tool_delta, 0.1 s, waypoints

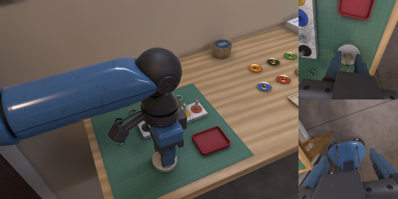R 99 305 -35, 0 100 0, 26 0 -97, 94. L -10 456 301, -1 100 0, 33 0 -94, 32. Base. Camera 489, -7 69 72, 100 9 0

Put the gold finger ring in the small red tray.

R500500500 L500500507500500501499 B501499500
